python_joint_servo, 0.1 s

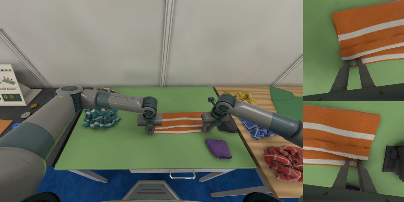R joints 44 60 -63 119 -116 88 -127, 474 -345 814, 1 0 -100, 1 -100 0, 25. L joints 70 19 -97 113 67 -85 97, 458 8 814, 1 0 -100, 1 -100 0, 25. Torso joints 744. Base. Head 0 48. Camera 132 -1 1467, 67 0 -74, 0 -100 0
right.servo_j([0.772, 1.051, -1.096, 2.075, -2.019, 1.535, -2.217])
right.gripper.move(0.025)
left.servo_j([1.221, 0.325, -1.692, 1.970, 1.162, -1.489, 1.688])
left.gripper.move(0.025)
torso.move(0.744)
base.move(0.000, 0.000, 0.000)
head.move(0.001, 0.838)

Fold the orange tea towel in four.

right.servo_j([0.771, 1.038, -1.102, 2.078, -2.030, 1.543, -2.204])
right.gripper.move(0.020)
left.servo_j([1.215, 0.311, -1.694, 1.955, 1.160, -1.488, 1.689])
left.gripper.move(0.020)
